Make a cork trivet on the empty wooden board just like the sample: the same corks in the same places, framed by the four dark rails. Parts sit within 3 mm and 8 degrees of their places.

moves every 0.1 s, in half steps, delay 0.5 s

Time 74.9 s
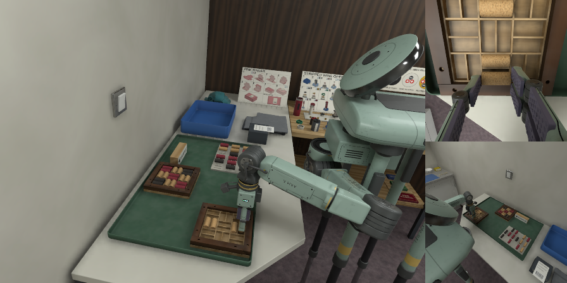C528 R538669432500600500517500599043e619622394

hold
hold
hold
R500488500
R501476504500504500500
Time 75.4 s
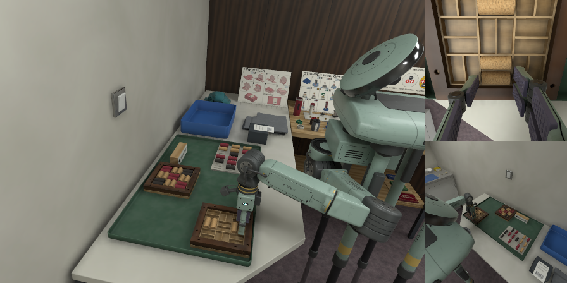C528 R538671432500600500517500599050e619624394

R499470527500520500500
R498470555500538500500
R495480586500546500500
R495490611500550500500
R495498619500548500500
R493500621502548500500
R493500621502548500500
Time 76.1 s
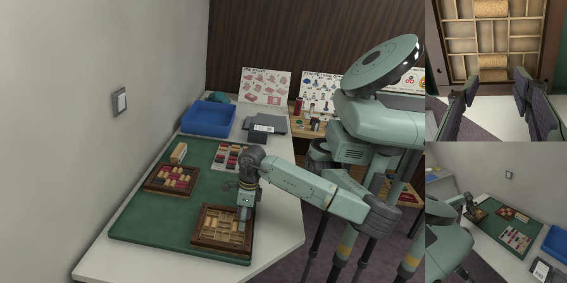C528 R538667434500600500523500597050e618622394

R496500623502550500500
R495500621500548500500
R495502619502548500500
R494500623502548500500
R494500623502548500500
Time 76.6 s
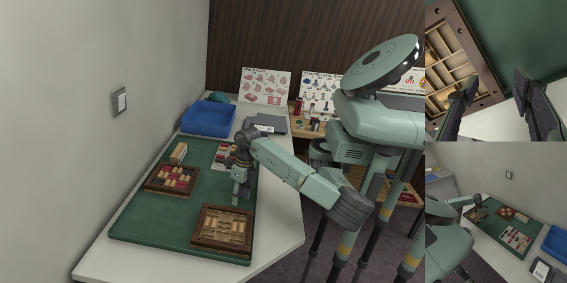C528 R537664462500600499563501578050e598619398

R495500619502548500500
R495502617502548500500
R493502609502548500500
R493502599502548502500
R495504576502542502500
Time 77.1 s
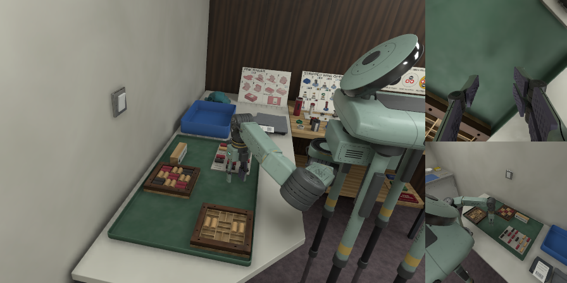C528 R535664495500600499591500542050e569614412

R497506553502534500500
R497506529502520500500
hold
R500500498
hold
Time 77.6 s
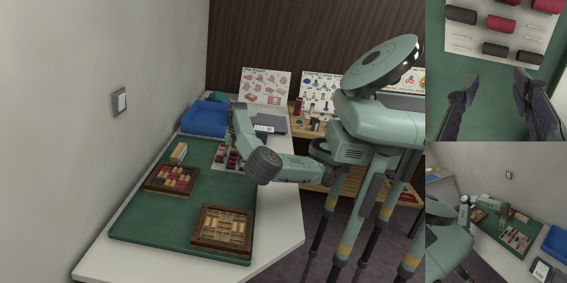C528 R534664525500600499600500498050e546613436

R500502500
R500514500
R500528500
R500532500
R500528500
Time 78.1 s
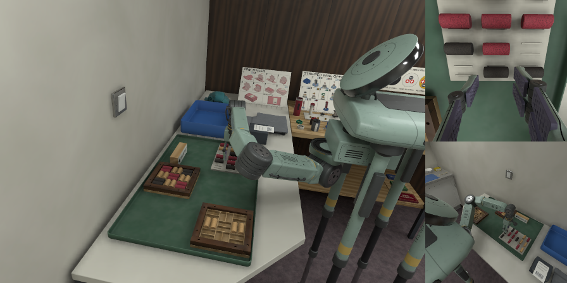C528 R534665532500600500598500482050e542614443

R500518500
R500510500500500502489
hold
R500500498
hold
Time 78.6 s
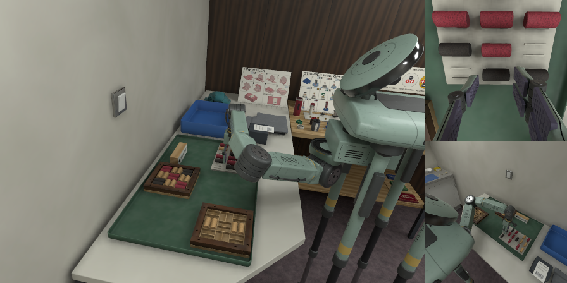C528 R533670532500600500598500482050e541616442

R500498500
hold
hold
hold
hold
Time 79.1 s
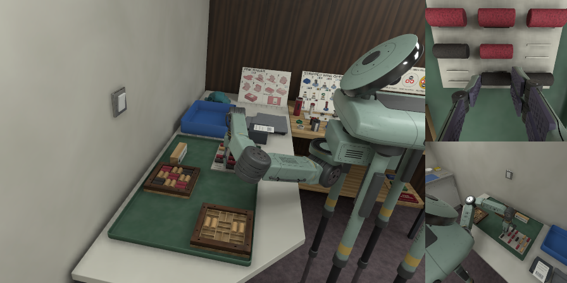C528 R534673532500600500598500482044e541617442

R500484500
R499468496
R497452482
R491448461
R483460426
R475476397
R473490381
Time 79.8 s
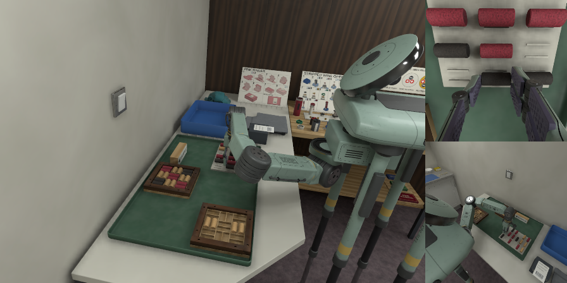C528 R534671532500600500598500482043e541617442

R472498379e570514416
R472502379e580500425
R472502377e579508431
R472500379e583494442
R472500379e581488453
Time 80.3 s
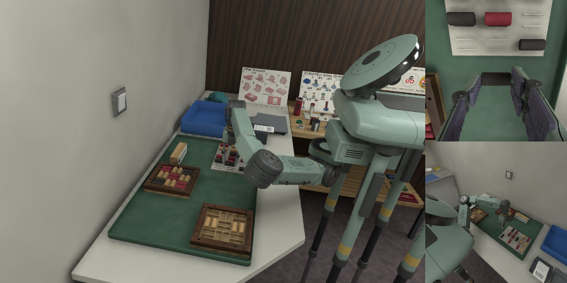C528 R530661517499600501598501482043e550615430

R475500381e570504459
R473500381e559512467
R471502381e561490477
R473500381e554488482
R472500377498498500500
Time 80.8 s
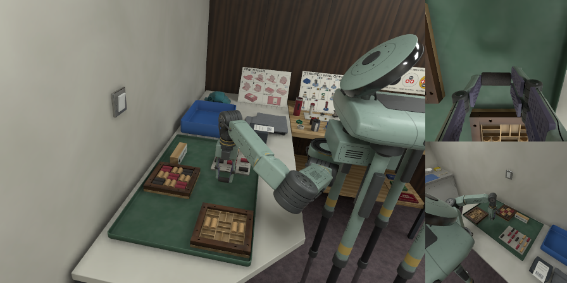C528 R523660485500600501598500482043e571618410

R473502383
R475504393
R477506405
R483510426e514494498
R487512448e513480502
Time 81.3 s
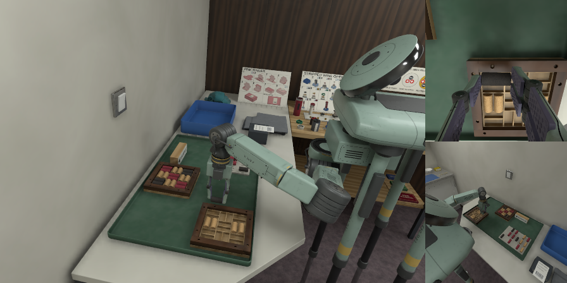C528 R515660452500600501598500482043e588617401

R493506473e507478505
R497502492
hold
hold
hold
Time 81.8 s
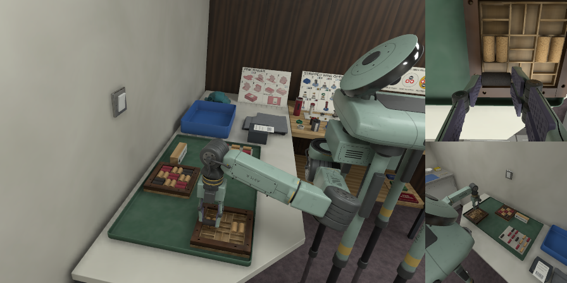C528 R510662425500600501599500483043e594620398

hold
R500500502
hold
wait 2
R500518500
R500534500
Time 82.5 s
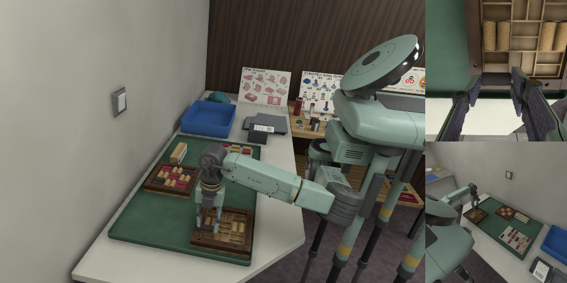C528 R509662421500600500599500483043e595617399

R500538500
R500530500
R500522500
R500514500500500500510
R500506500500500500507
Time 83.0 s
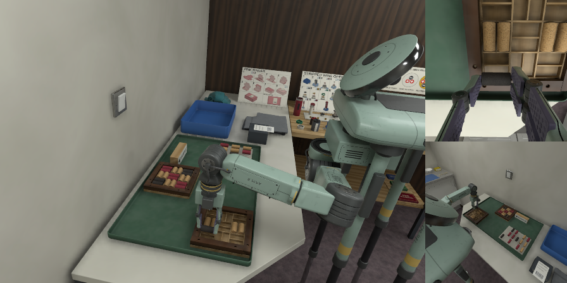C528 R509665421500600500599500483043e595618399

hold
R500500500
hold
hold
R500488500
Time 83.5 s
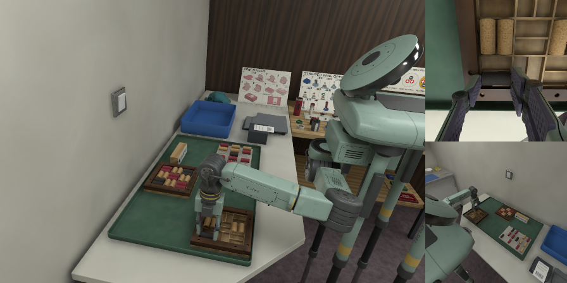C528 R509671421500600500599500483046e595621398

R503476504
R511468526
R520470553
R531480582
R539490603
R543496614
